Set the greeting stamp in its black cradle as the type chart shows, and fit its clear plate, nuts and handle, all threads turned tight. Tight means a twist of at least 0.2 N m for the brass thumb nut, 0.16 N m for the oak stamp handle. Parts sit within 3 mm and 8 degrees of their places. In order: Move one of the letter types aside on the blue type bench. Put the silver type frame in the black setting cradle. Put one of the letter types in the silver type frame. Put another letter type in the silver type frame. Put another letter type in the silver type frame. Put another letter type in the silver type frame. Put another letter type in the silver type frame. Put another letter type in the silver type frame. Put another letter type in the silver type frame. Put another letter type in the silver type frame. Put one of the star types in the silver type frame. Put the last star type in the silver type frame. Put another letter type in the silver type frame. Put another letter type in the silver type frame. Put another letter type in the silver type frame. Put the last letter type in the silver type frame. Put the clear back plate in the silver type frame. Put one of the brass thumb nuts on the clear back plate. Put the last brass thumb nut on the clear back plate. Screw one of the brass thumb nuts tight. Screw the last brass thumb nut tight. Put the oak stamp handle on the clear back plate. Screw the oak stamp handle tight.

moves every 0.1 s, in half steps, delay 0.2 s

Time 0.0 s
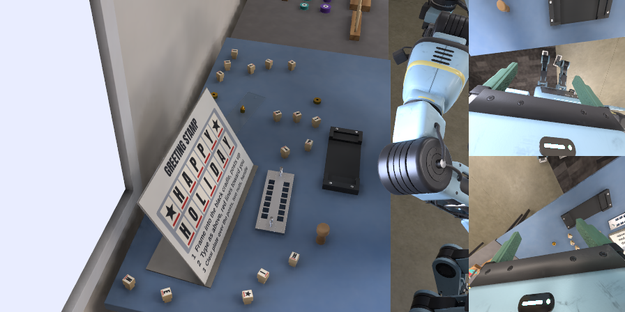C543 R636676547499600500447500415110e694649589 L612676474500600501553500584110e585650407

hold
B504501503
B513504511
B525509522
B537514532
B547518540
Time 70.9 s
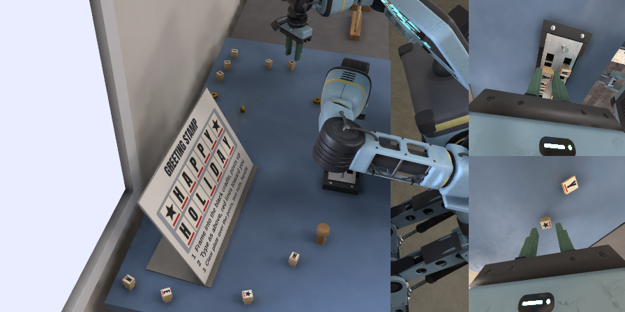C543 R559742638500600500437500578035e634689655 L584741530500600500598500479021e563683455

R498518499 L500526500e499510502
R498534496 L500522500e501502503
R499538497 L499514502e501502503
R500534500500500500475 L500508500500500500511e499508502
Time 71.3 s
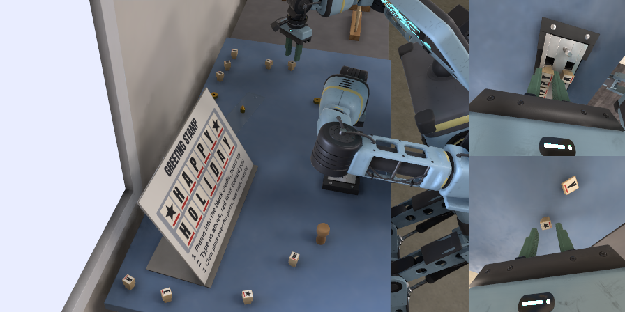C543 R559744637500600500437500578035e634690655 L584746530500600500598500479021e563686456

R500522500 L500504500e498508499
R500506500
hold
R503498499 L500500500
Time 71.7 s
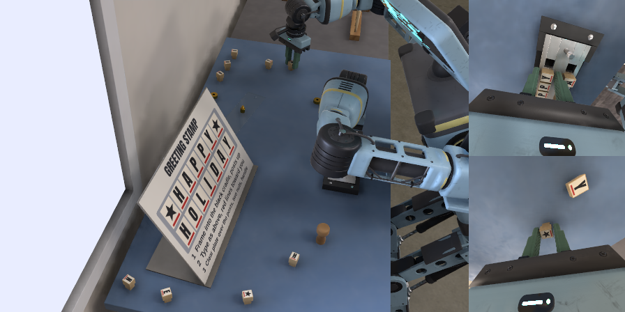C543 R558750637500600500437500578021e633691655 L584748530500600500598500479032e563687456

R500482500 L500482500
R499464497500496500500 L498464496500498500503
R504440486502484501500 L487454472500480500500
R511428469500468500500 L472452447500458500500
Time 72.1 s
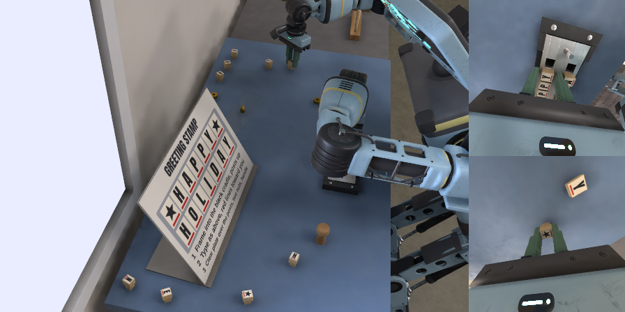C543 R559748637500600499437500577021e633690655 L584746530500600500598500480033e563685455

R516446441500440500500 L458470418500436500500e508478410
R520474420500414500500 L447490397500420500500e515488388
R524490411500404500500 L441502388500412500500e524494378
R525498409498404499500 L441502388500412500500e532500383
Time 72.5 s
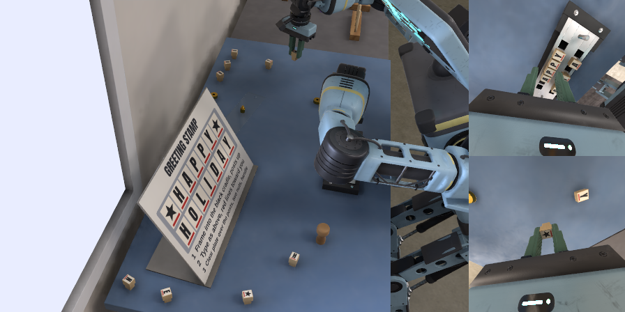C543 R561736630499600500418499558021e633688654 L578738519499600501600501509035e564681443

R526500412498406499500 L444500391498412499500e539502392
R526500412500404500500 L443500389498412499500e545502400
R526502412500404500500 L443500389500412500500e549508408
R525500409500404500500 L441500388500412500500e553510413
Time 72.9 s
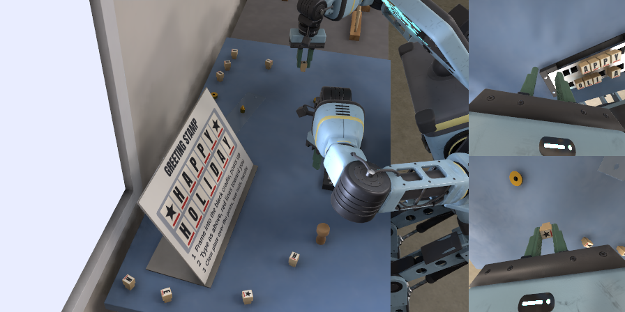C543 R566735608499600500402499479021e628686652 L564738491500600500565500576035e573681411

R525498409498404499500 L440500390500414500500e552510426
R525500409499402497500 L440500390498412499500e550510437
R524502411500404500500 L441502388498412499500e548506448
R526500412500404500500e444490462 L441500388500412500500
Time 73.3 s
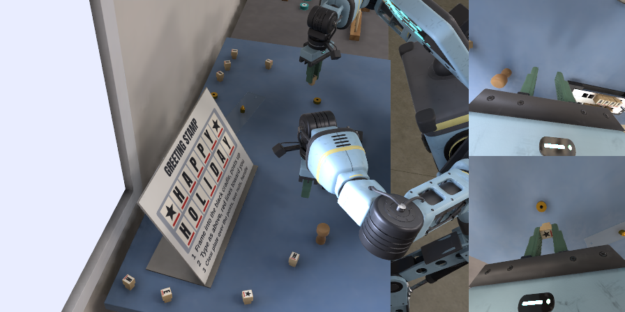C543 R571735590499600500435499424021e621684649 L552738469499600501511499599035e582682397

R526498412500404500500e441486455 L440498390500412500500
R525500409500404500500e439488451 L440500390498412499500
R524502411498404499500e438492441 L440502390498414499500
R524500411498404499500e438496437 L439500387499412502500
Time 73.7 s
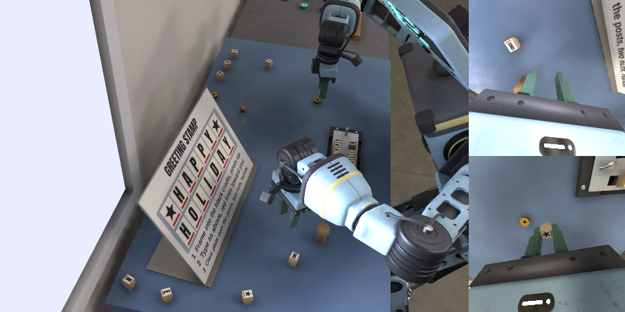C543 R577735568499600500514501401021e604681637 L537738441500600501439499579035e593684386

R526500412500404500500e439496428 L441502388499412502500
R526500412500404500500e443496423 L440500390497414501500
R523500420498414499500e452498426 L445502401497422501500
R519504434498428499500 L454506416499434502500
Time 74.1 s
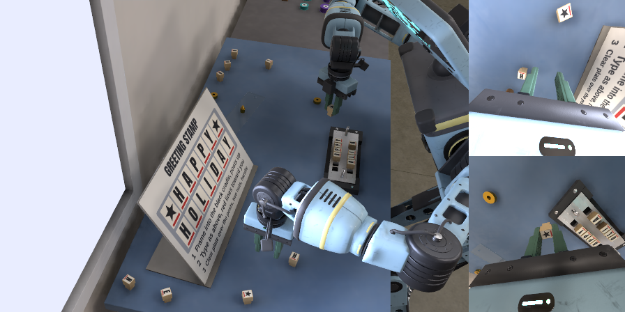C543 R582735550499600500571501430021e594680626 L525738419500600501405500531035e595685384

R513516458499454502500 L470518447499458502500
R505526482499480502500 L487528480499484502500
R500518496 L496520500
L498506503500500500500
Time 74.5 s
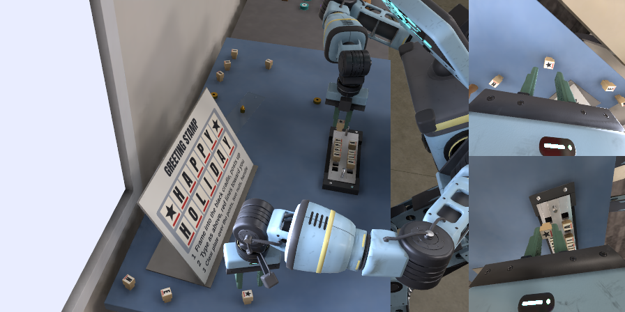C543 R586737536499600500597501476021e585681612 L516740401500600501402500482035e592686386

L499500502
hold
R500502500
R502514501
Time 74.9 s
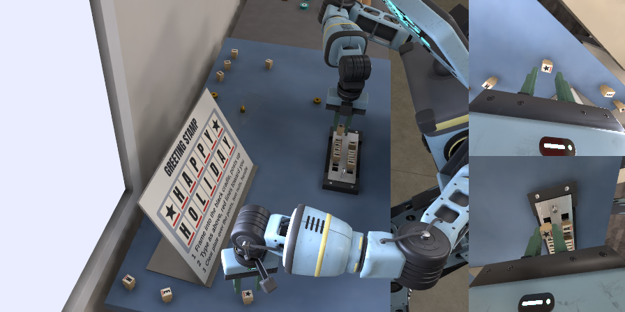C543 R586739535499600500598501478021e584682612 L515743401500600501402500481035e591687387

R502526501
R502532501
R500532500 L500504500
R500528500 L501516498
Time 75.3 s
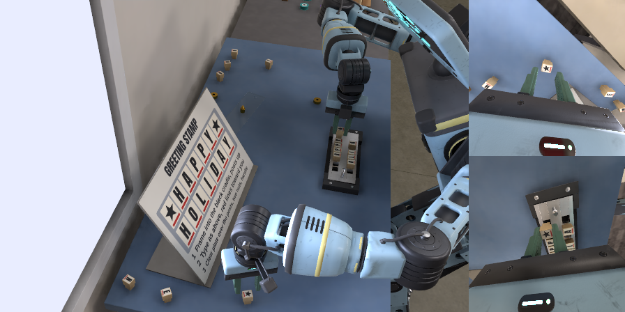C543 R586744535499600500598501478021e584685612 L515743401500600501402500481035e591687387

R500522500 L502532497
R500514500 L502538497
R500508500500500500511 L501532498500498500475
L500518500
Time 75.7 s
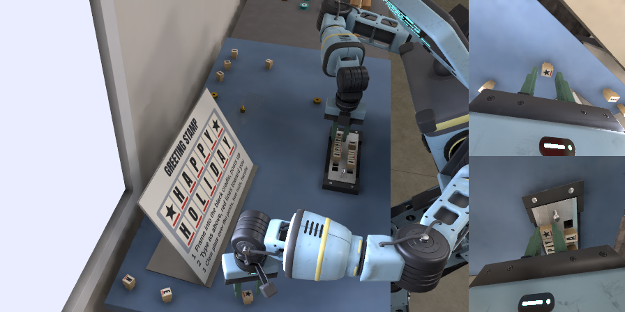C543 R586749535499600500598501478021e583688612 L516747400500600501402500481035e592689386

hold
hold
R500496500 L500498500
R500480500 L500482500
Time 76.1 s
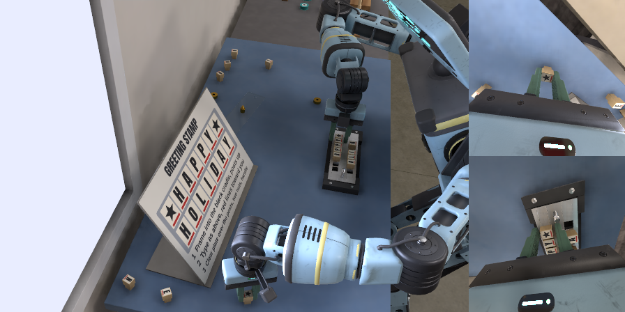C543 R586749535499600500598501478032e583689612 L516751400500600501402500480021e591690386

R498462503500502500503e505472503 L502462504500504500500
R492440516501516498500 L511438516500516500500
R483428537501536498500 L521424535500534500500
R470452566500564500500 L538444563500562500500e515478491
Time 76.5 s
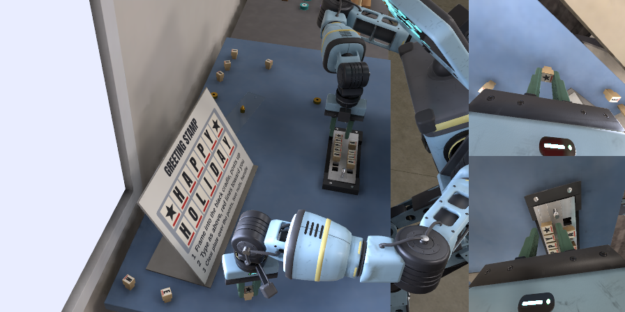C543 R585741537499600500596501473035e585684613 L517743402500600501401500485021e592688386

R456484591500588500500 L554476589500586500500e516484489
R449498602500600500500 L561494601500598500500
R450502604500602500500e564502574 L563500602500600500500
R451502602500600500500 L563502602501600498500
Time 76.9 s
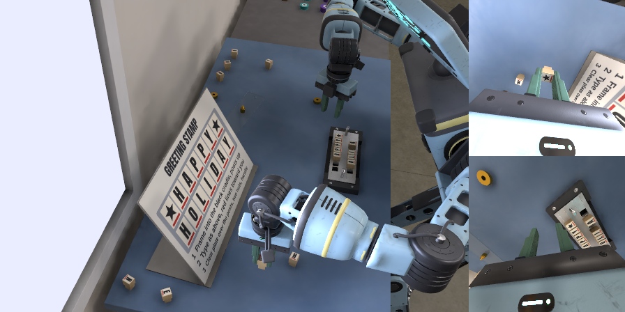C543 R577734555499600500563500422035e596681629 L527735419499600500410499544021e596685383

R452498600500600500500 L562500604501600498500
R451500602501600498500 L562502604501600498500e479492518
R451502602501600498500 L563502602501600498500e473490523
R450500601502600501500 L563500602500600500500e469486530
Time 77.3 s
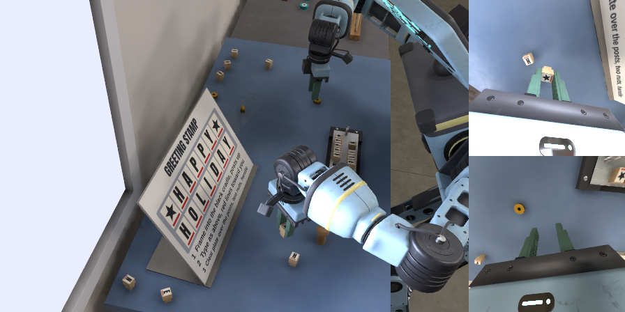C543 R568734575499600499499499400035e607682639 L539735439499600500457499590021e595685384

R451500602502598501500e532504521 L563502602500600500500
R451500602500600500500e529502518 L563500602501600498500
R450498601502600501500e517502511 L560498603501598498500
R451504602503600499500e510504506 L559502600501598498500e447500564
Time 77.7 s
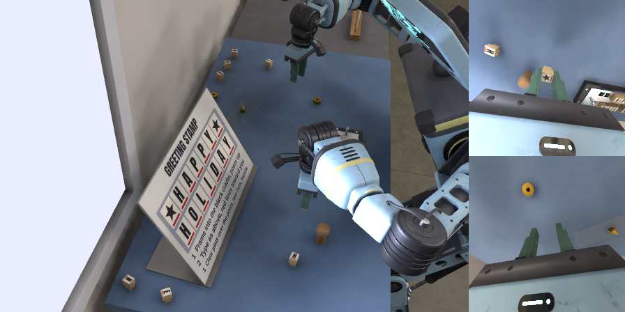C543 R557734598500600499430499429035e616684646 L553735462499600500533500594021e588682391

R450502601502600501500e503502502 L561502601501600498500e445502574
R450500601500600500500e497502498 L561500601500600500500
R452502597500598500500e490500494 L559498600502598501500
R458514587502588501500 L556502591501590498500
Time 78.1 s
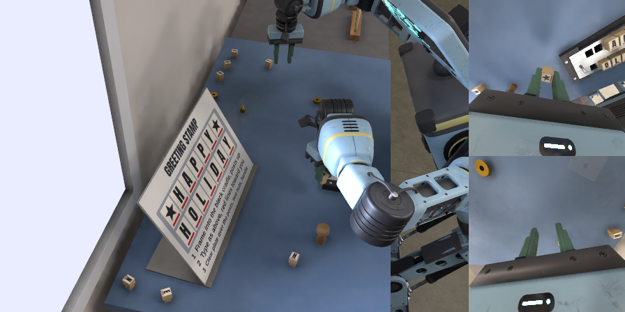C543 R545734623500600499400500508035e618685647 L569735487499600500593501537021e574679410

R466524568502570501500 L547504575501576498500
R477532540502540501500 L529516547502548501500
R490534512502514501500 L511526519502520501500
R497522498 L504520505
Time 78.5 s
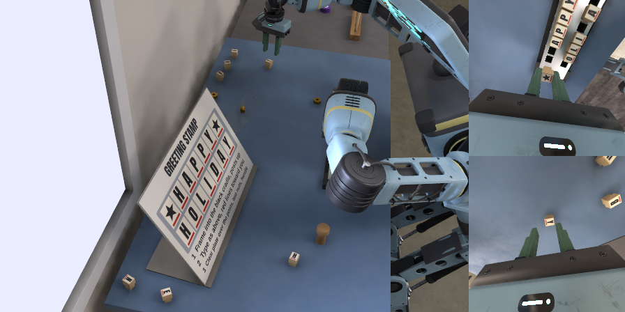C543 R539738639500600499417501556035e615686646 L579736503500600500599500484021e568680425

R499508497
L500500500500500500500
hold
L498502499
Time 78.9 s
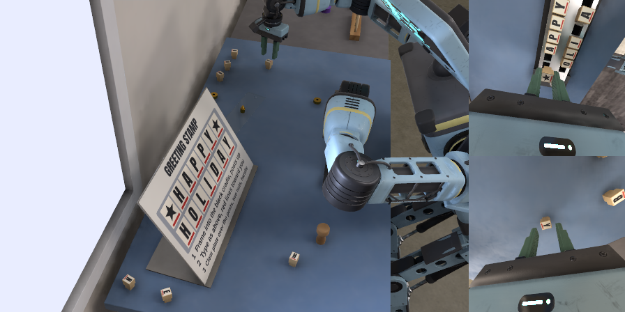C543 R538742639500600500419500559035e614688646 L579739504499600501598501479021e566682428

L497512498
L496524500
L497530501e497510501
R500502500 L499530502
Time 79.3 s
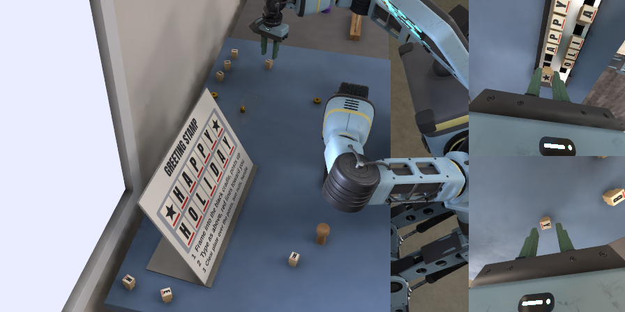C543 R538742639499600500419500558035e615688646 L579741504500600500598500479021e566683428

R501516498500498500500 L500526500
R502532497500496500500 L501522498
R499538497 L500516500
R500536500500498500475 L500508500500500500511
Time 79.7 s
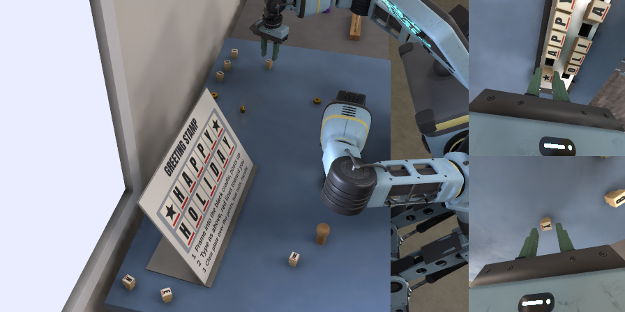C543 R538744639499600500418500558035e615688646 L579747504500600500598500479021e566685428

R500520500 L500502500
hold
hold
R500496500 L500496500
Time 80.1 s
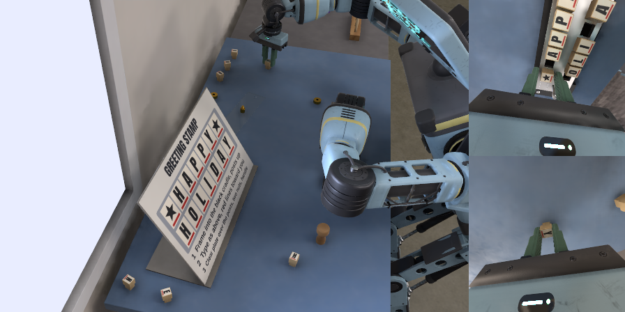C543 R538750639499600500417500556021e614691646 L579749504500600500598500479032e566687428

R500482500 L500480500
R501462498 L499460497500502500503
R508436488 L493434486500510500500
R516418472500498500500e509466501 L484420466500522500500
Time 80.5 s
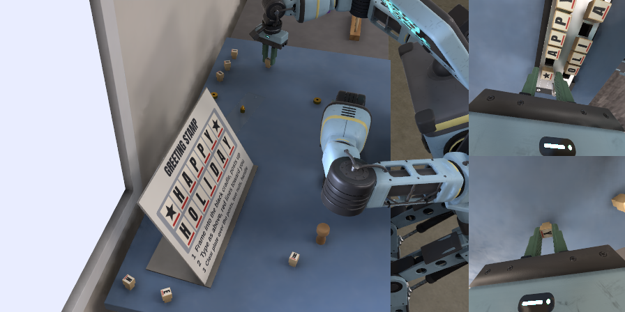C543 R538747639499600500417500556021e615690646 L579746504500600500598500479032e566686428

R532422447500494500500e516466505 L471440431500546500500
R545440422501492498500e519478507 L457470404500566500500
R552464408501490498500e519484507 L453490392500572500500
R555486402498490499500 L451498390500574500500
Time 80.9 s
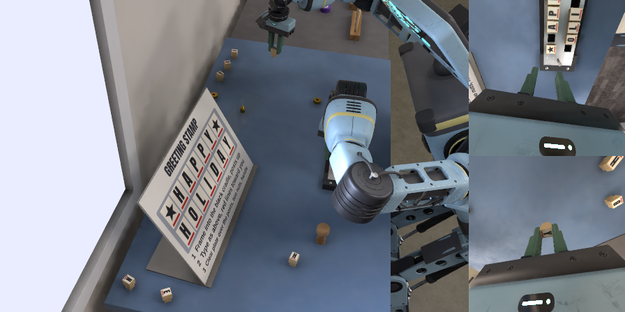C543 R543732630499600500416499554021e617684647 L574732493500600501589501454035e570680418

R557498404498490499500 L451502395500572500500e558522416
R554500404498490499500 L452502398499572502500e559518426
R554500404498490499500 L453500396499572502500e558518435
R554500404498490499500 L452500398499570502500e556516446
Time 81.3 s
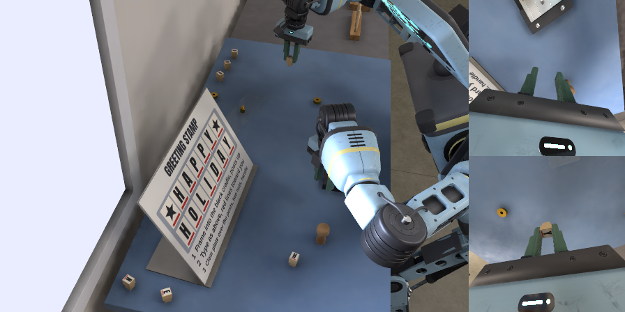C543 R555728609499600500412499547021e621682648 L563731469500600501551501414035e582685397

R553500403498490499500 L452500398499570502500e551512454
R555502402498490499500 L453500399499570502500
R555502402498490499500 L453502399499570502500
R558502399498488499500 L458522409500564500500
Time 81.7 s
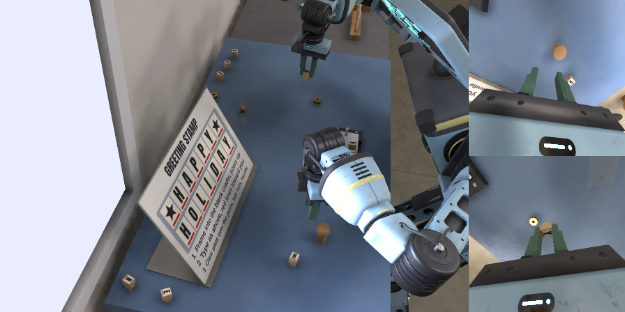C543 R566728587499600500409499541021e617680646 L552731446500600501501501400035e594689384

R559500393499488497500e446470451 L465546428500552500500
R561500390498488499500e442464439 L478552457499532502500
R563500391500488500500 L492546483
R563500391500488500500 L499528497
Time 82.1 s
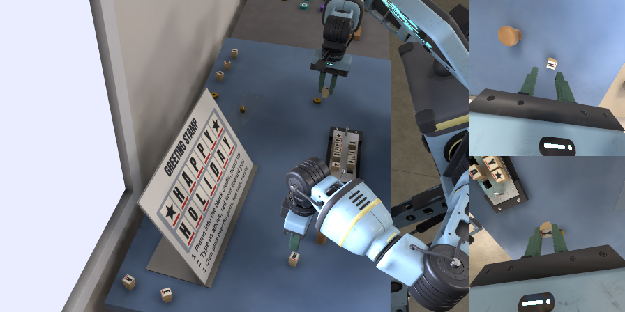C543 R581728561499600500405499531021e604673635 L543739427500600501457501410035e602694378

R562502392498490499500
R553522406498492499500e445482408
R541544429498492499500
R523548457
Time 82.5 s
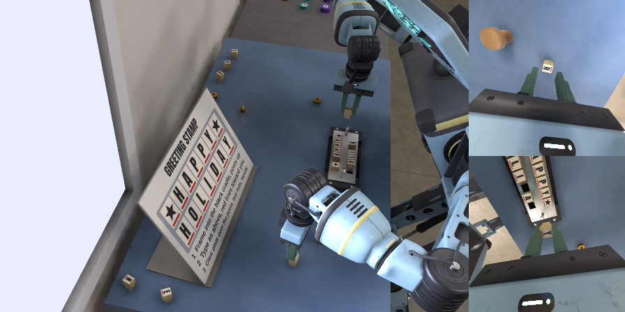C543 R592729541499600501403499524021e593668619 L543742427500600500456500410035e603695378

R508542484
R502526497
hold
hold
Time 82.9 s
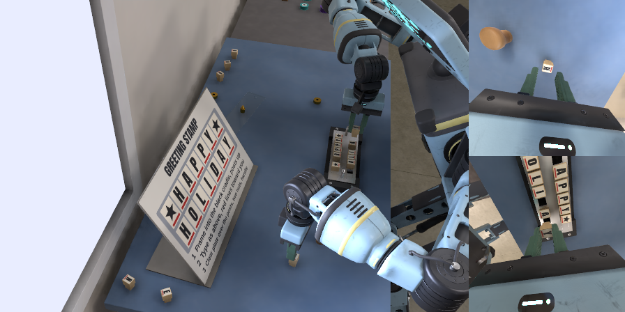C543 R597739533499600500402499522021e586670608 L543742427500600500457500410035e603695378

hold
R498512499500498500500
R497526498500496500500
R498530499
R500530500 L500504500
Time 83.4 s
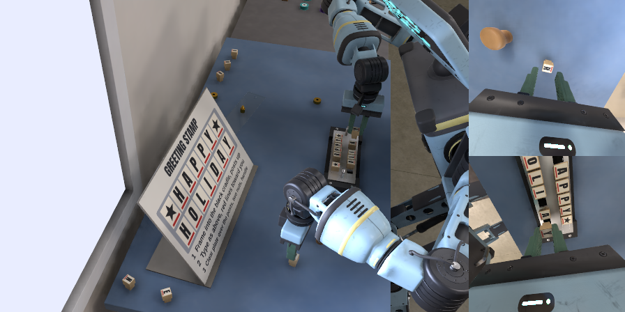C543 R596740533499600500402499521021e585672607 L543742427500600500457500410035e603695378

R500526500 L502518497
R500522500 L505532496
R500514500 L502536497
R500506500500500500511 L501534498500502500475
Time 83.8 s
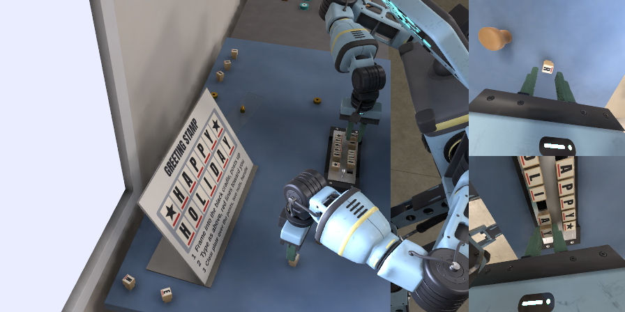C543 R596747533499600500402499520021e583676607 L543745426500600500457500410035e603696377

Re501494498 L500520500
hold
hold
R500498500 L500500500
